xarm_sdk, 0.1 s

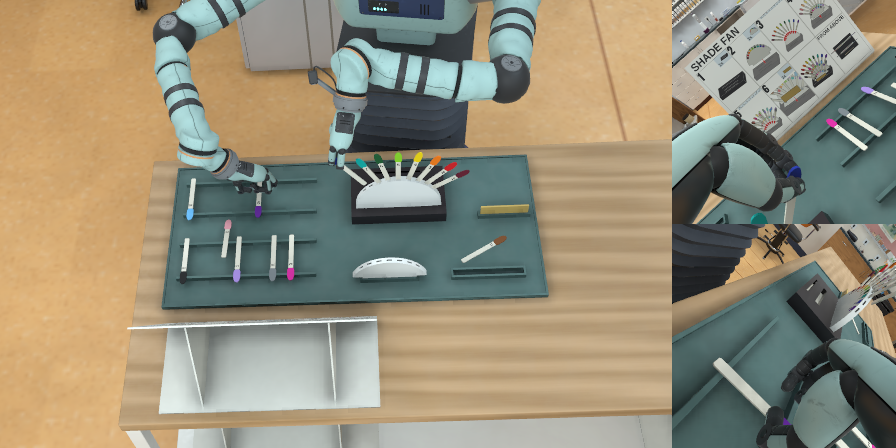R 507 -262 42, 1 -1 -100, -17 98 -2, 10, tips 15 24 91, 15 55 92, 6 37 63. L 516 -80 195, -2 -16 -99, -99 -10 3, 0, tips 14 -33 104, 18 -46 103, 3 -45 102. Base. Camera 1625 192 1605, -56 -14 -82, -17 98 -6
right.set_servo_cartesian([507.1, -262.2, 42.3, -179.1, 0.2, -170.1])
right.set_gripper_position(103)
right.move_thumb(14.5, 23.6, 90.6)
right.move_index(14.7, 55.2, 91.6)
right.move_middle(5.7, 36.7, 62.6)
left.set_servo_cartesian([515.9, -80.2, 195.2, 178.1, -9.3, -84.2])
left.set_gripper_position(0)
left.move_thumb(13.6, -33.5, 103.8)
left.move_index(17.7, -45.7, 103.3)
left.move_middle(3.3, -45.2, 102.3)
base.move(0.0, 0.0, 0.0)

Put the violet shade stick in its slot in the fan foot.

right.set_servo_cartesian([506.7, -261.4, 36.5, -179.7, 0.1, -170.1])
right.set_gripper_position(106)
right.move_thumb(14.6, 23.7, 90.6)
right.move_middle(5.7, 36.7, 62.7)
left.set_servo_cartesian([515.0, -78.7, 193.6, 176.9, -8.9, -84.1])
left.move_thumb(13.7, -36.2, 103.0)
left.move_index(17.2, -43.9, 102.6)
left.move_middle(3.4, -43.3, 100.9)
base.move(-0.1, 0.0, 0.0)
